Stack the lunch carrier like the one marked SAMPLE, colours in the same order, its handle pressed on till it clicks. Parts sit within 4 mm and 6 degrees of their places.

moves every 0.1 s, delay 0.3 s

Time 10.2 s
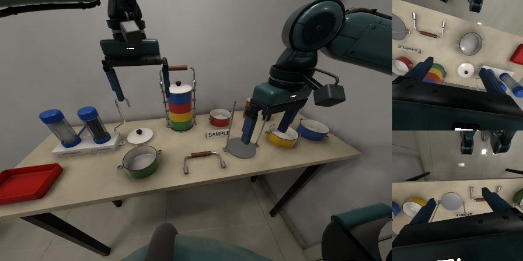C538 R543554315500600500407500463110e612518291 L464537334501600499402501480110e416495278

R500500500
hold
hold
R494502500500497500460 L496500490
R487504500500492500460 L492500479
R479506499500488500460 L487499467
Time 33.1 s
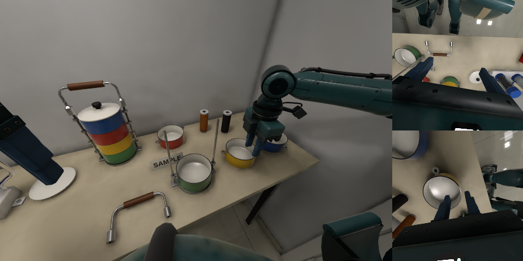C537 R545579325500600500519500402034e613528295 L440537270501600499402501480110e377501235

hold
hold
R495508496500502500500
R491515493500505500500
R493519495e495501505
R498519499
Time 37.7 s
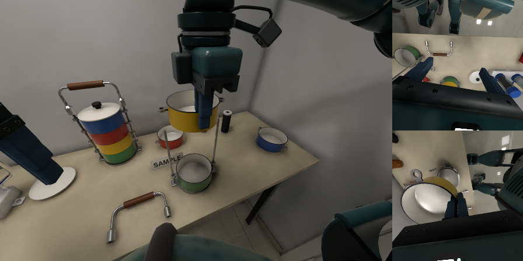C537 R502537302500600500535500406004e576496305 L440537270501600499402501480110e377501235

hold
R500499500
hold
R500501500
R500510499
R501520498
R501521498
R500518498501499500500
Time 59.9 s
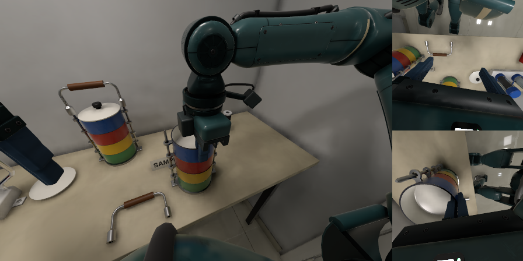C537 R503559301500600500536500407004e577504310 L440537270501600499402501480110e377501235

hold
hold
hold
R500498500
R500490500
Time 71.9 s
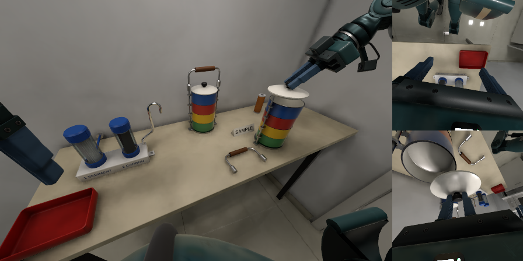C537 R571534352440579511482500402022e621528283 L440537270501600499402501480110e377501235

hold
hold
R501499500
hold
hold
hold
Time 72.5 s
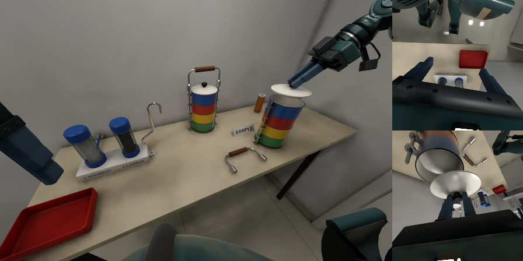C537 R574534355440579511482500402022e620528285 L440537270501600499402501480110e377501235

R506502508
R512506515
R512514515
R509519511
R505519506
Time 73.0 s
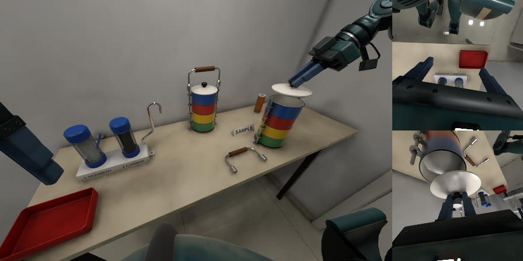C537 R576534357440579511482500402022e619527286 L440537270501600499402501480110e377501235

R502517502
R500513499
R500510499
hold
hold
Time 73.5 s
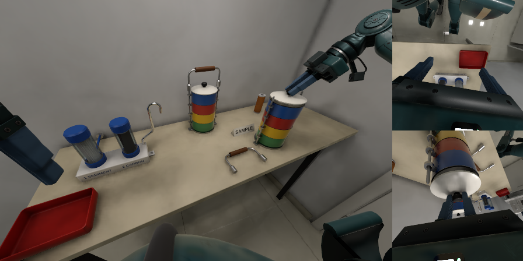C537 R580544361440579511482500402022e619530287 L440537270501600499402501480110e377501235

hold
R500502500
R500503500500500500520
hold
hold
hold
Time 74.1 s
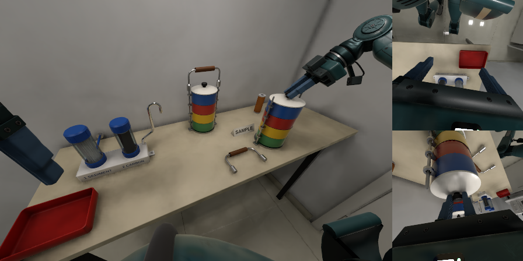C537 R580546361440579512482501402024e620531286 L440537270501600499402501480110e377501235

R499500500
R499491500
R496481498500500499491
R484478492501497496500
R471480486503493492500
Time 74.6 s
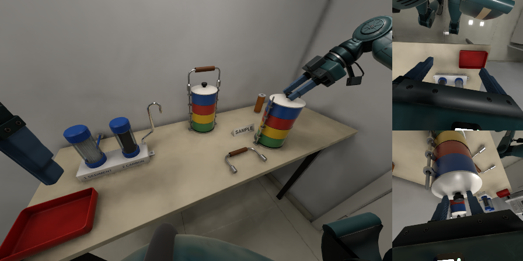C537 R580544361440579511482500402042e619530286 L440537270501600499402501480110e377501235

R462486482504491489500e495487503
R459494480504491488500
R460507481504490487500
R463519483503489487500
R470532485503490487500
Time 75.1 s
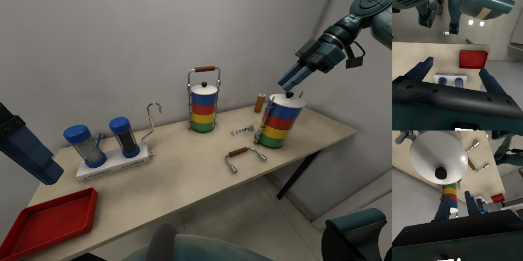C537 R564536354451587510494508400033e617525288 L440537270501600499402501480110e377501235

R476540488504490488500
R482545490504490489500e498504504
R485547492503490488500
R488548493503491488500
R491550495504491488500
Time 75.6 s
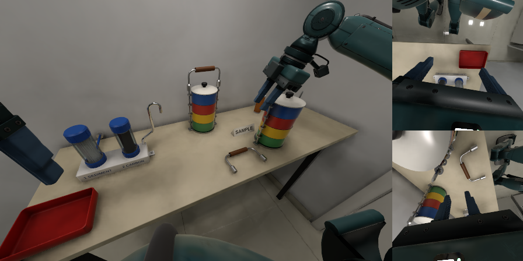C537 R549554346472596509516514402033e615526292 L440537270501600499402501480110e377501235

R493548496504491489500
R494545496503492490500e494507509
R496535497502494493500e493504508
R498524499501497496500
R499513500
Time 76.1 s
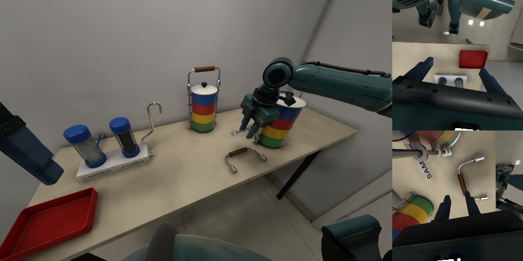C537 R544577344490599512533514407033e612529296 L440537270501600499402501480110e377501235

R499505500
R500501500
hold
hold
hold
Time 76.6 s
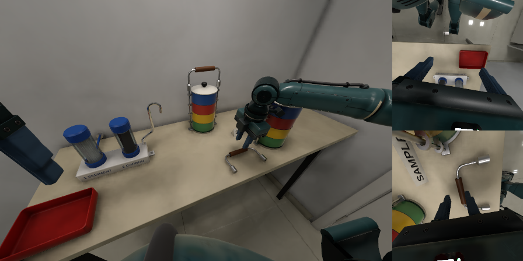C537 R543587343495599513537514408033e610531298 L440537270501600499402501480110e377501235

R497506499500499500500
R495513497
R496519497
R498521499
R499519500
R499515500
R500509500
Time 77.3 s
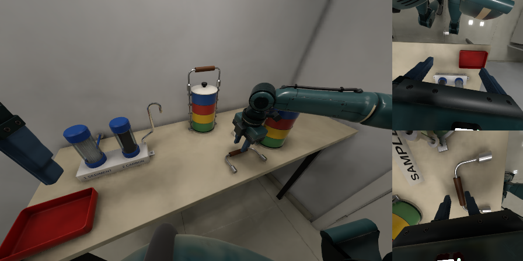C537 R542593342495599513538514409033e610534299 L440537270501600499402501480110e377501235

hold
hold
R500500500500500500466
hold
hold
hold
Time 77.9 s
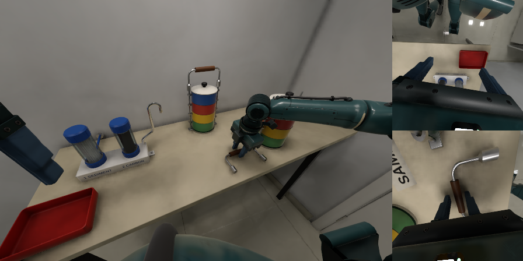C537 R541598342495599513538514409033e610535300 L440537270501600499402501480110e377501235

hold
hold
R500498500
R501488500
R502477499501500501500
R506469498506500502500
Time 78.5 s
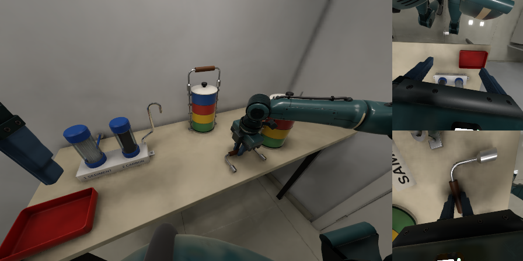C537 R541598342495599513538514409017e609535300 L440537270501600499402501480110e377501235

R510465497512500504500e520493476
R514463496515500506500e526497467
R516464495516500507500e526502463
R517465495517500507500
R517464495517501507500
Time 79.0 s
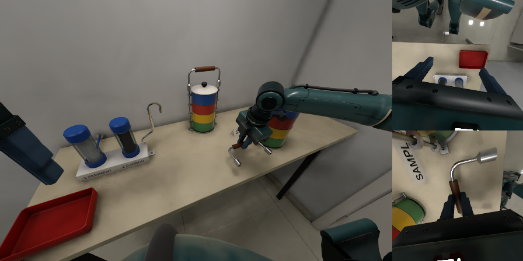C537 R545584341490596525537527411017e617533290 L440537270501600499402501480110e377501235

R516463494517501507500
R517463494517500506500
R517463494517500506500
R517463494517500507500
R517462494517500507500
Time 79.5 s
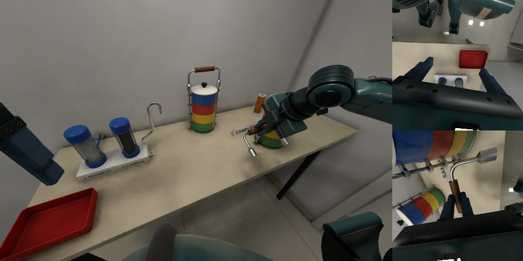C537 R553566338480583551531555423017e627537273 L440538270501600499402501480110e377501235

R517462494517500507500e504523467
R518463496518501507500
R520464498518501507500
R522465501517500507500
R524466505517500507500
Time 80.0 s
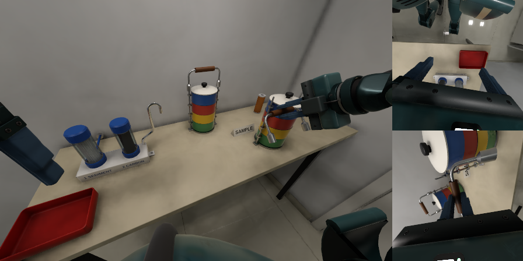C537 R562546335471560575523580445017e631546253 L440538270501600499402501480110e377501235

R523469511517500507500
R520473516517501507500
R515480523518501507500e497509498
R510487530518501507500
R506492534517501506500
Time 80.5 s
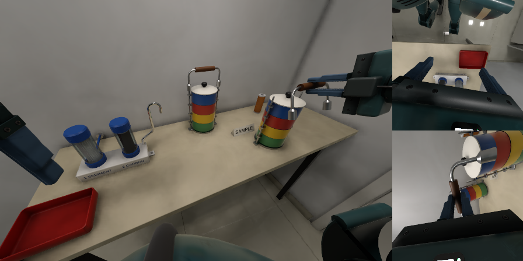C537 R575526338465525590509597477017e630557239 L440537270501600499402501480110e377501235

R503496534515500506500
R501497527512500505500
R500499518508500503500
R500499509504500501500
R500499504502500501500
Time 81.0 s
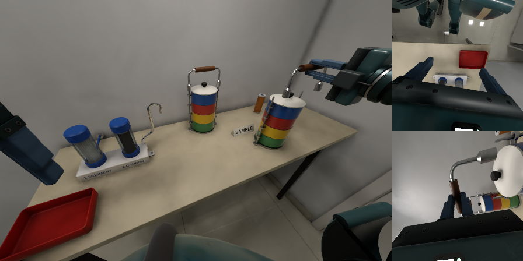C537 R579520352465495594498600505017e630557242 L440537270501600499402501480110e377501235

R500500502
hold
hold
hold
hold
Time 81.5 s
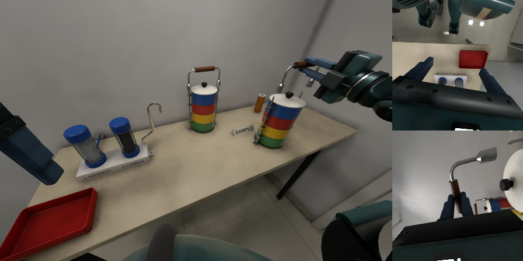C537 R580519358466486593495599513017e630557246 L440537270501600499402501480110e377501235

R501504507
R502509512
R502511511
R502510506
R501509503
R500508501
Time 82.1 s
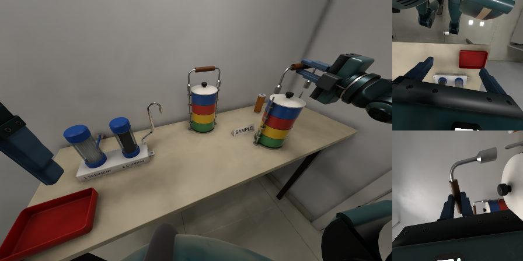C537 R580522361466486593495599513017e631556247 L440537270501600499402501480110e377501235

R500508500
R500508500
R500505500
hold
hold
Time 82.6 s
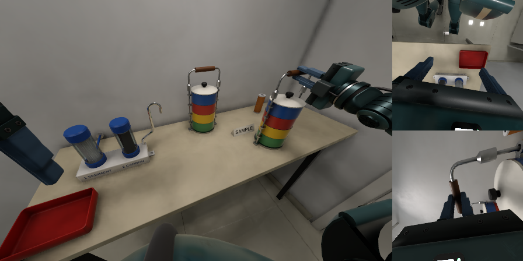C537 R580527362466486593495599513017e630557247 L440537270501600499402501480110e377501235

hold
R500505500
R500510500
R500513500
R500515500
R500519500
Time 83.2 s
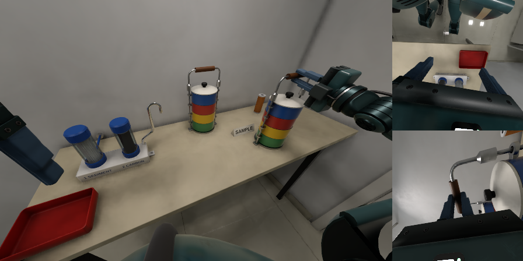C537 R580529362466486593495599513017e630559247 L440537270501600499402501480110e377501235

R500523501
R500524502
R500523503
R500516503
R500509503e503491499
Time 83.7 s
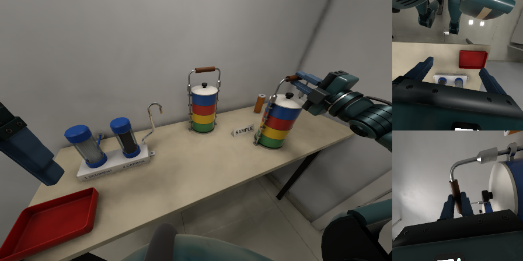C537 R581530362466480592494598519017e629564247 L440538271501600500402501480110e377501235

R500503502
R500498500
R500496500
R500494500
hold
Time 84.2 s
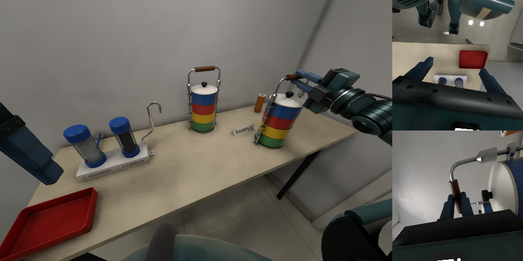C537 R581529362466485593494599514017e630560247 L440537270501600499402501480110e377501235

R499494499
hold
hold
hold
hold
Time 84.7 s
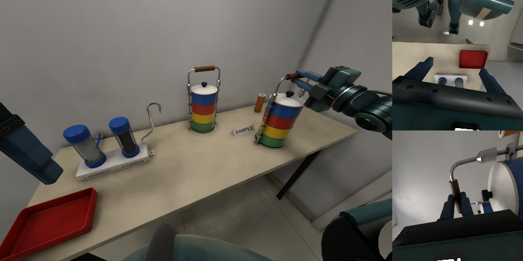C538 R580529362466487593495599512017e630559247 L440537270501600499402501480110e377501235

R500501499
R500504499501500500525
R500503499
hold
R500503500
hold
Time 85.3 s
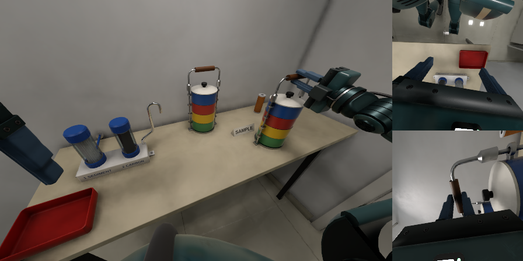C537 R580529362465486593495599514024e630559247 L440537270501600499402501480110e377501235

hold
R501501499
R504501490
R508500479
R512499470
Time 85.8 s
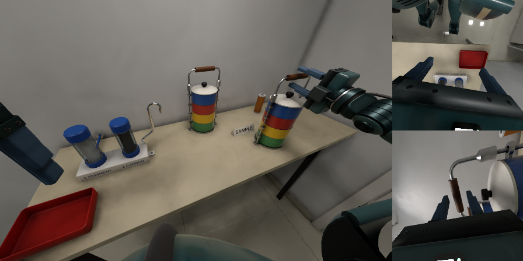C537 R580530362466486593495599513042e630560246 L440537270501600499402501480110e377501235

R513498466
R512496467
R511494470
R510494473500500501500
R509494475
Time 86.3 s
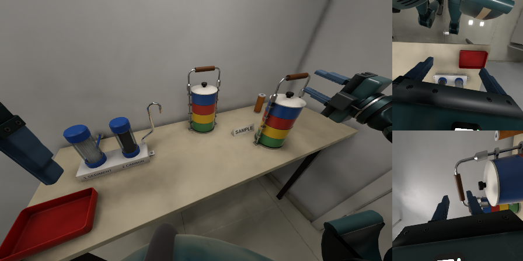C537 R586529347466486593495599513042e629552226 L440537270501600499402501480110e377501235

R508495477
R505497485
hold
hold
hold
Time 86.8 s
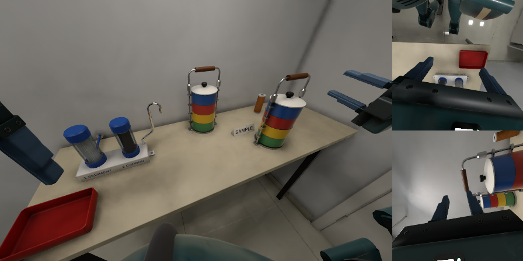C537 R591526335466486593495599513042e624536211 L440537270501600499402501480110e377501235

R500500500
hold
hold
hold
hold
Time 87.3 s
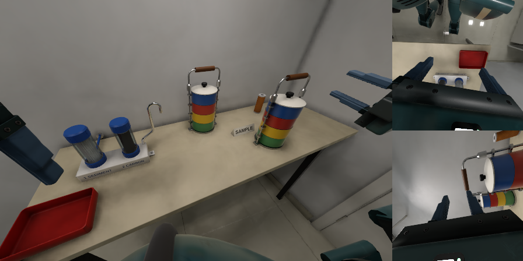C537 R591526334466486593495599513042e623534209 L440537270501600499402501480110e377501235

hold
hold
hold
hold
hold
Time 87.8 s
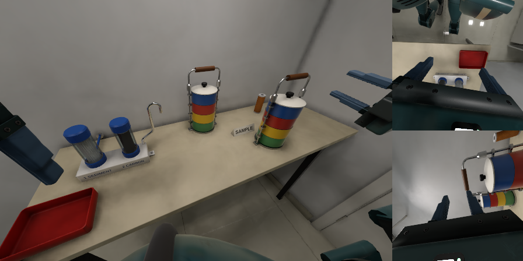C537 R591526334466486593495599513042e623534209 L440537270501600499402501480110e377501235

done
